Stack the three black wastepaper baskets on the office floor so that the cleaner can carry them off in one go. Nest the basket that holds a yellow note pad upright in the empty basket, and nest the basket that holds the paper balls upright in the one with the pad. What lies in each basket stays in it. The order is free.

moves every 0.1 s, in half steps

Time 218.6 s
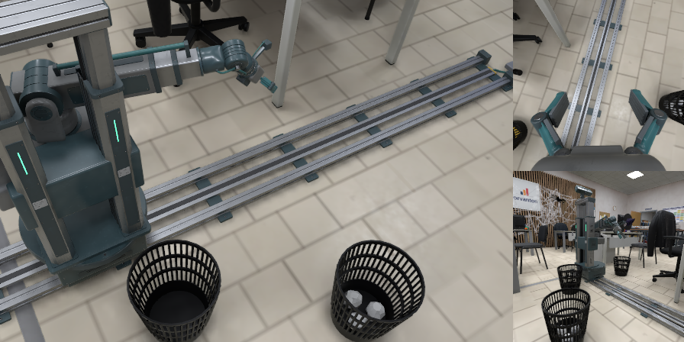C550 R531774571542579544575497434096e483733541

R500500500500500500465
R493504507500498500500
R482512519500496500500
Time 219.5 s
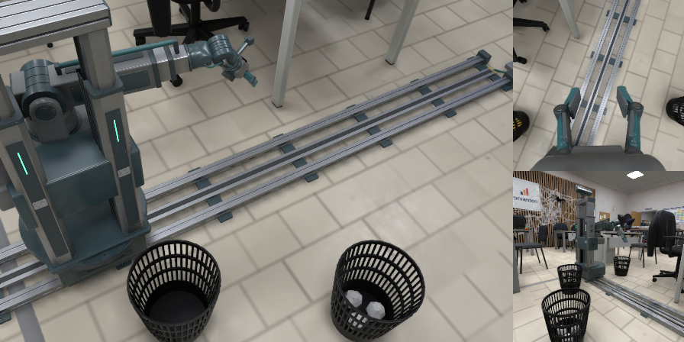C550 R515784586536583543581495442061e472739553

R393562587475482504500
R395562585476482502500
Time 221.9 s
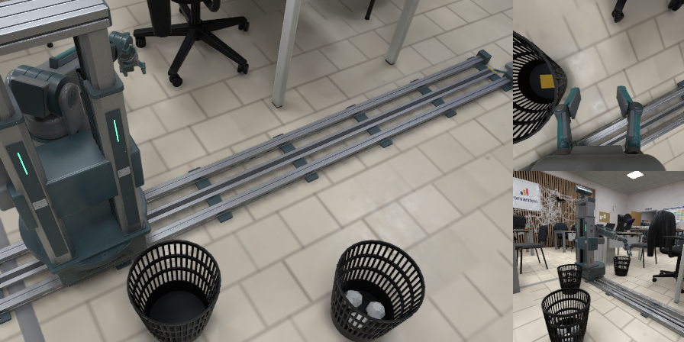C550 R407841648506592539598486516061e397781603

R466514502
R483506501500496500500
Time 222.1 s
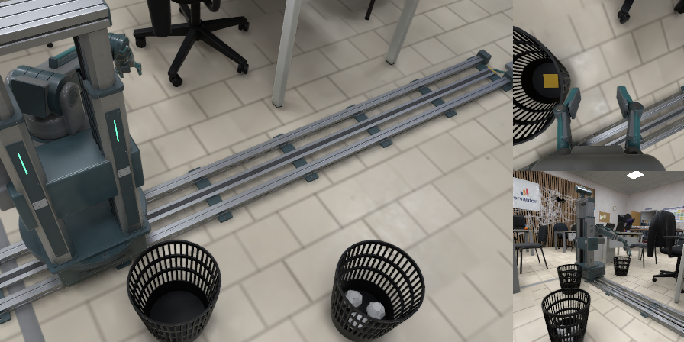C550 R403843648505592539597487519061e395782603

hold
hold
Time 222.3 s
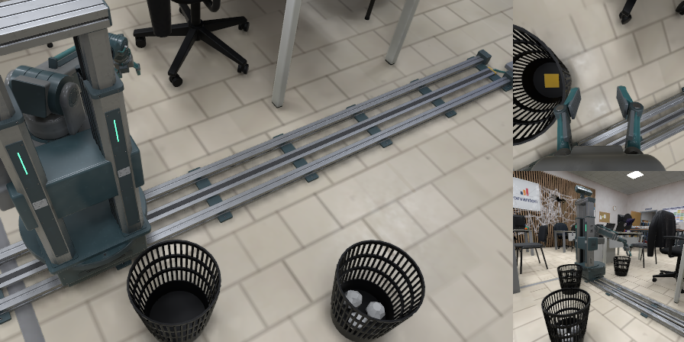C550 R402843648505592539597487519061e395782603

hold
hold
B500498504
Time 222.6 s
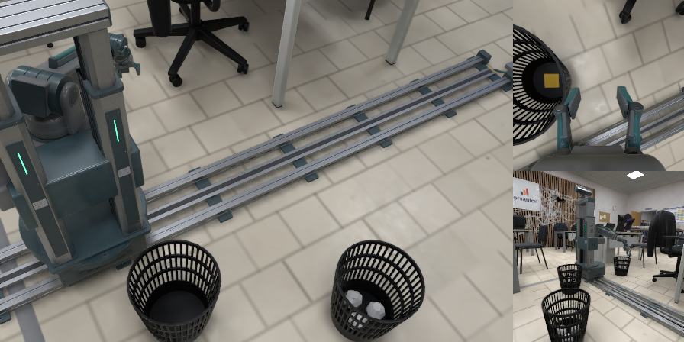C550 R402843648505592539597487519061e395782603

B500494509
B500489516
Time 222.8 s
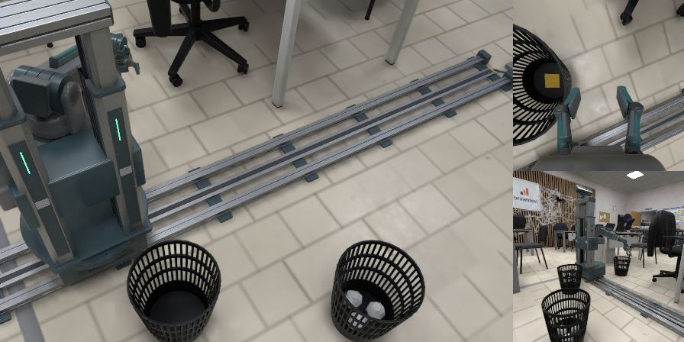C550 R401843650504592540597487521061e394782604

B500485522
B499480529
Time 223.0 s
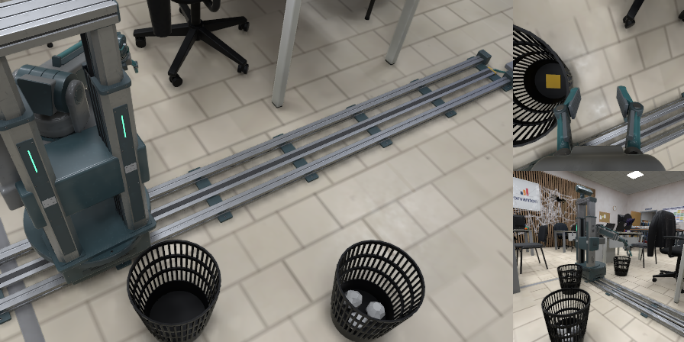C550 R399843652503592540596487524061e394782606

B499476535
B499471541
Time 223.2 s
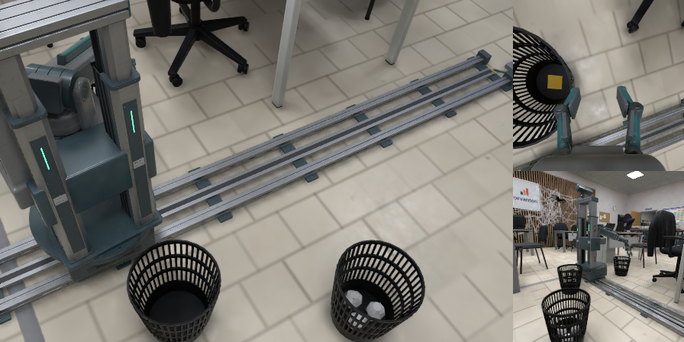C550 R396843655501592540595487529061e393782609

B497466547
B495462552
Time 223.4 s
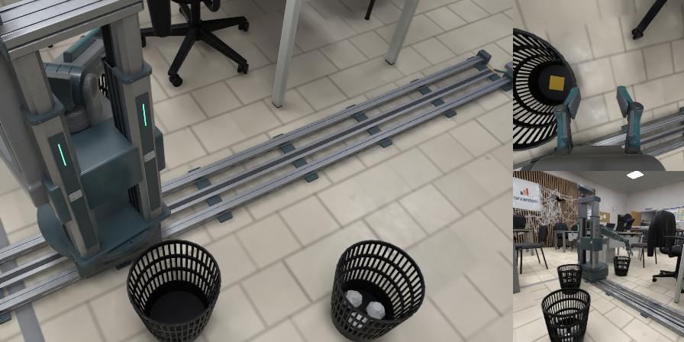C550 R392843659498592540592487536061e392782612

B493457557
B490453561
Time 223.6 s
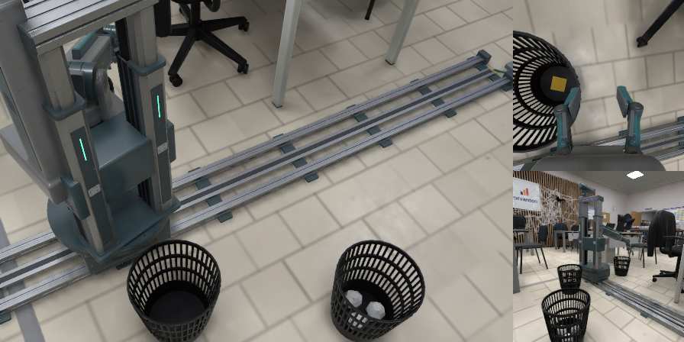C550 R387843663495592539589486544061e392782616

B487448566
B484444570
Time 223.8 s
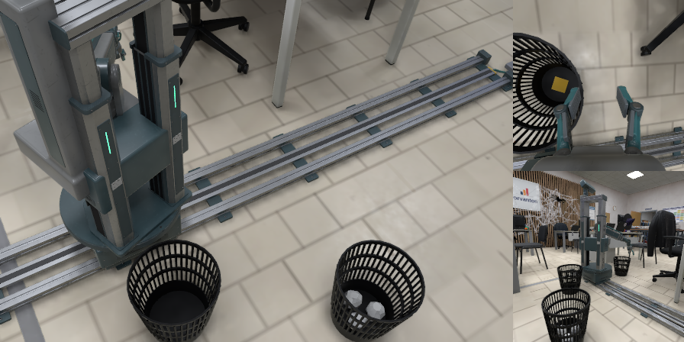C550 R383843667491592539584486552061e392782621

B480441573
B475439576
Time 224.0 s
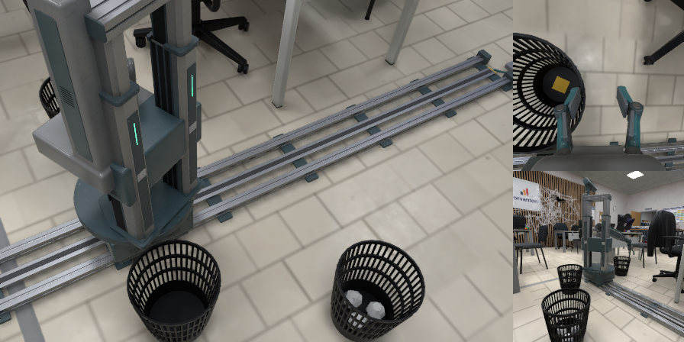C550 R379843670487592537578486561061e392782625

B470438579
B466437581
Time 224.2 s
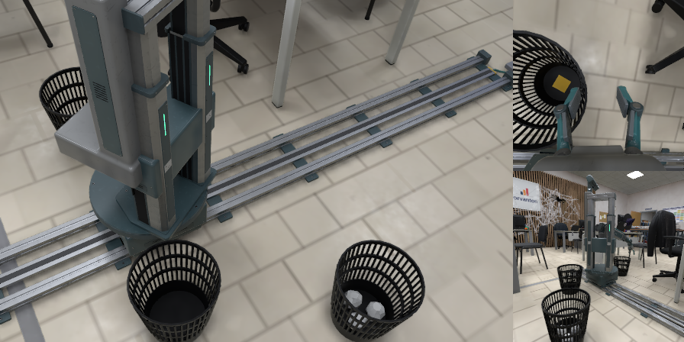C550 R376843671482592536570486570061e394782628

B461436583
B456437584
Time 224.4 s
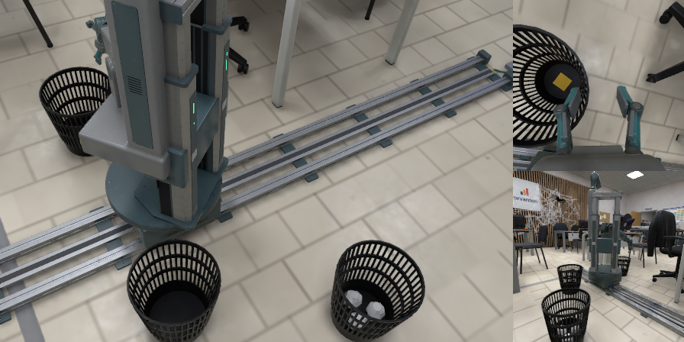C550 R374843671478592533561486578061e397782631

B452440584
B448443584
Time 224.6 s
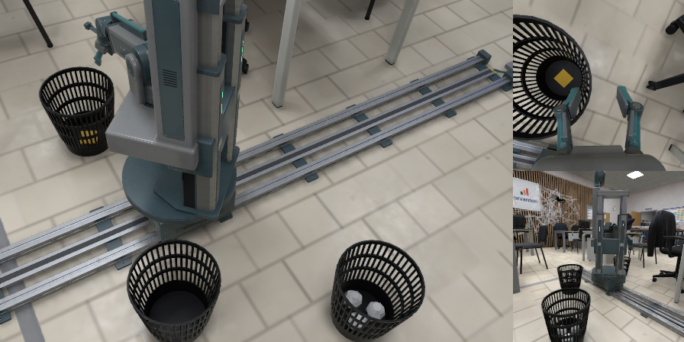C550 R373843670475592531554486583061e400782633

B445447584
B443451583
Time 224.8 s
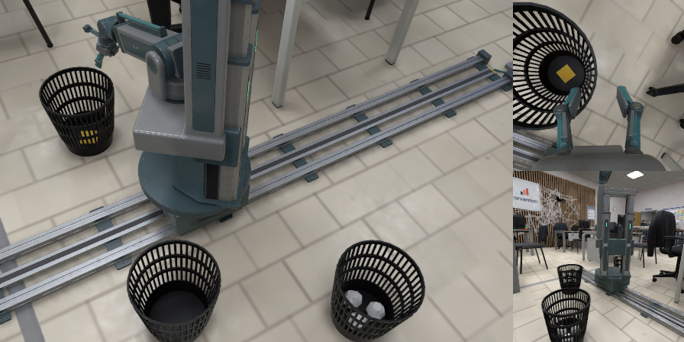C550 R374843665471592527541486590061e405782633

B443456581
B442461579
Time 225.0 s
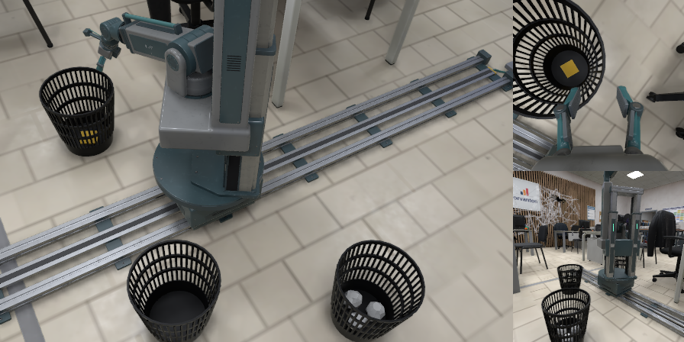C550 R375843662469592524533486594061e410782632

B442466577
B444471574
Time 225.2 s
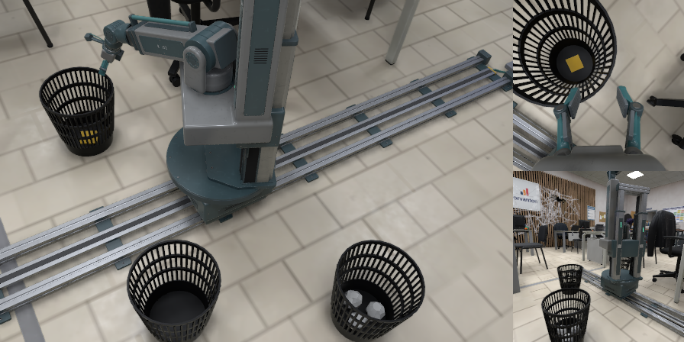C550 R378843656466592521522486597061e416782631

R500502500 B446476571
B449481567
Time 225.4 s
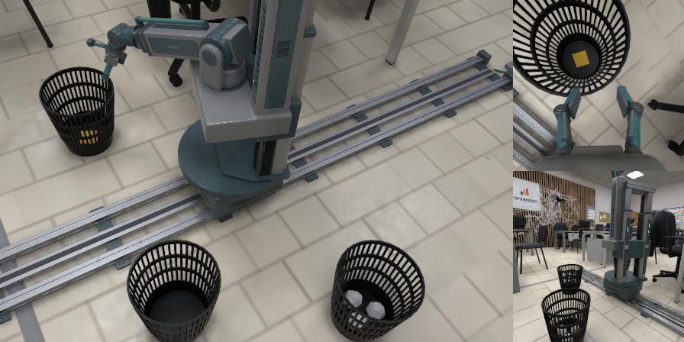C550 R382843648464592516509486599061e422782628

B453485562
B457488557
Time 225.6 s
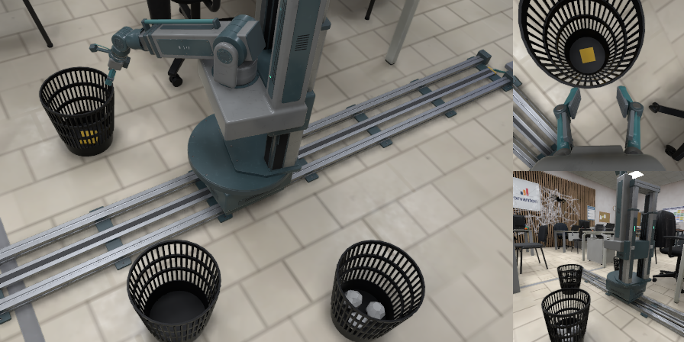C550 R386843641462592513500486599061e427782625

B462491553
B466494548
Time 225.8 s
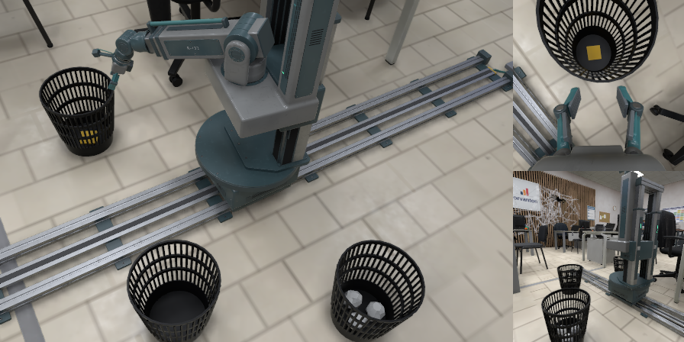C550 R389843635461592510493487599061e432782623

B471496542
B475497536
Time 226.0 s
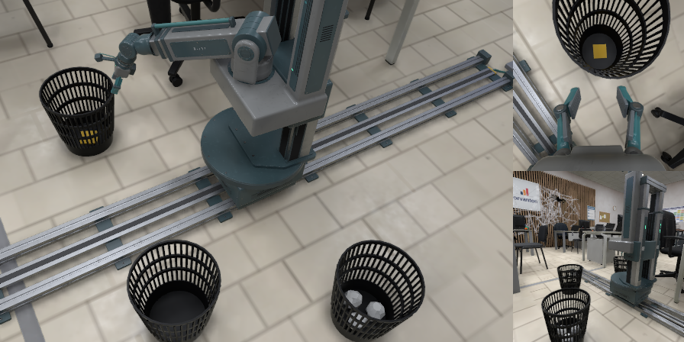C550 R392843630461592507487487598061e436782620

R500500500 B479499530
B484500524
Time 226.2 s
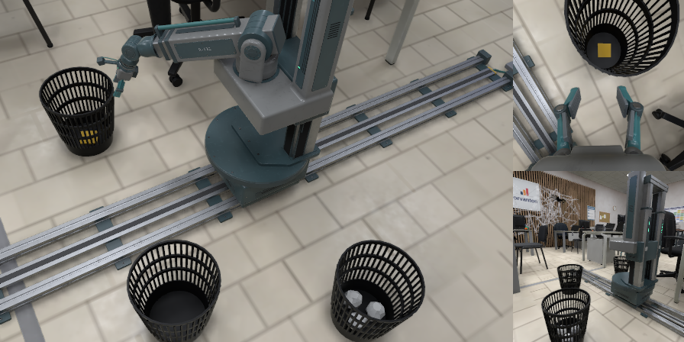C550 R395843626461592506483487598061e439782618

B488499517
B493499511
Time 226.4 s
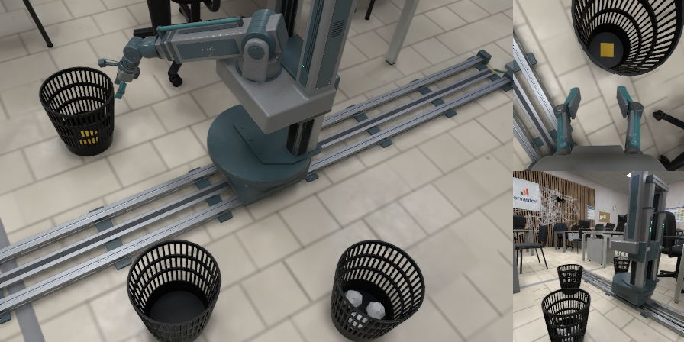C550 R396843624461592505481487597061e441782616

hold
hold
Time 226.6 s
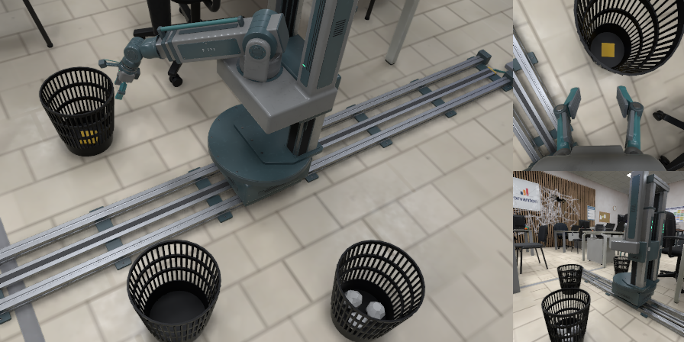C550 R396843623460592505480487597061e442782616

hold
hold
R486500495500498500500
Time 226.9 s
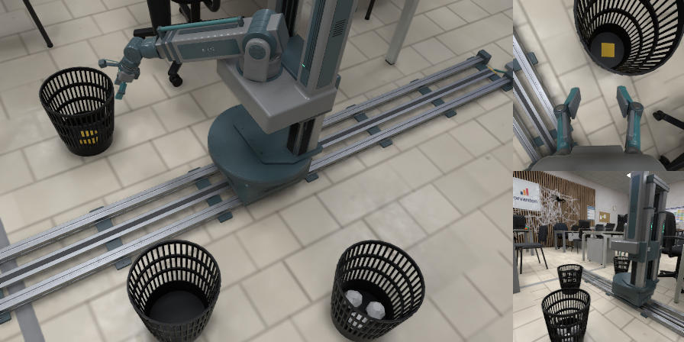C550 R396843624461592505480487597061e442782616

R470502489500496500500
R445504477500494500500
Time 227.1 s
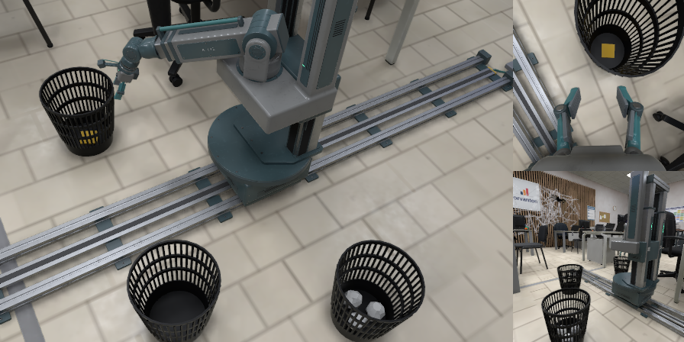C550 R395843623460592504480487597061e440782616

R425506469500492500500
R403506460500490500500
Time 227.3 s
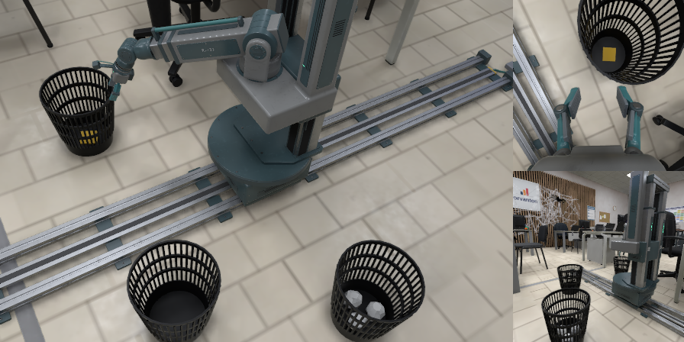C550 R389844621460592504478487597061e435783615

R392508455500488500500
R389508455500488500500
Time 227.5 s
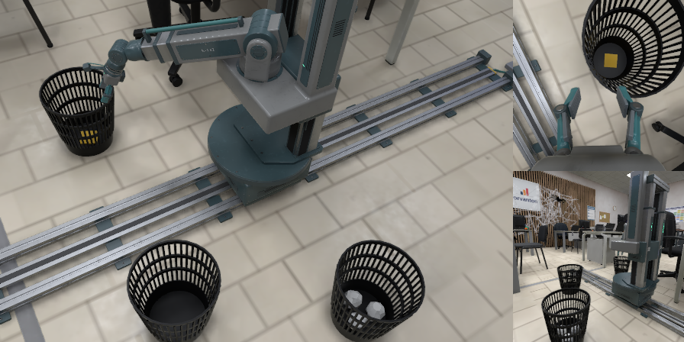C550 R381844617460592502475487596061e427784613

R398506458500490500500
R412504466500492500500
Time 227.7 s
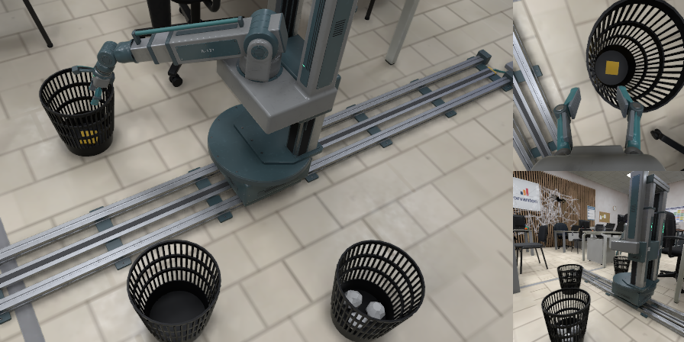C550 R372845614461592501472486595061e418785610

R429504471499494501500
R447504478499496501500
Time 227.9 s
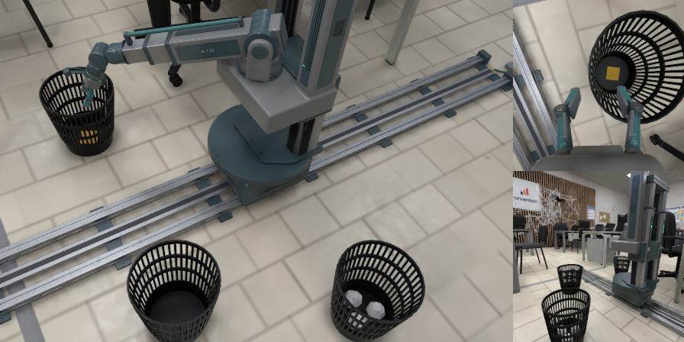C550 R366845612461592501470486594061e412785609

R461504483
R477502490500498500500
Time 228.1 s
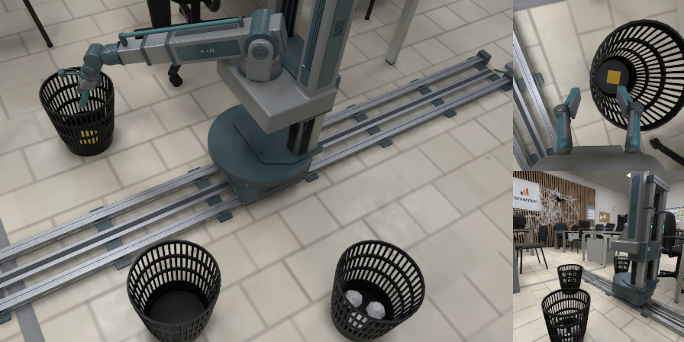C550 R362846610460592500469487594061e408786608

hold
hold
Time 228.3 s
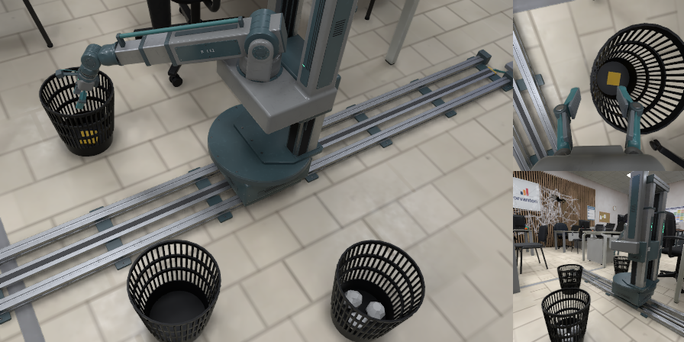C550 R361846609460592500469487594061e407786607

hold
R496514499
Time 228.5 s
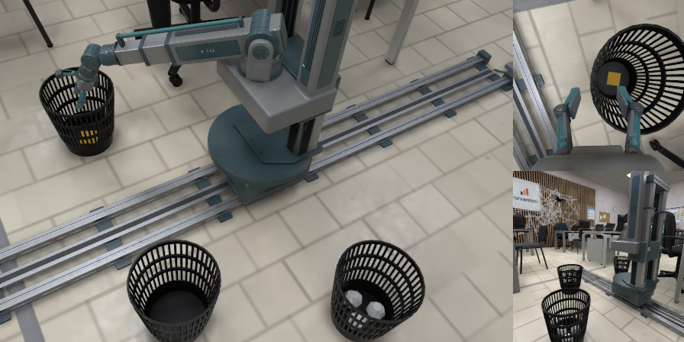C550 R361846609460592500468487594061e407786607

R490532496
R486560495
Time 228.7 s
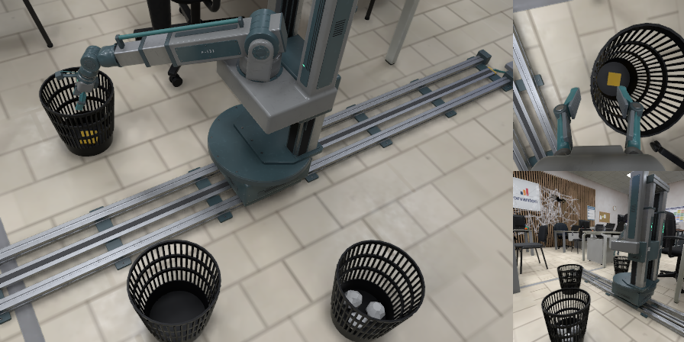C550 R360849609460592500468487594061e406788607

R484580494500498500500
R486590495
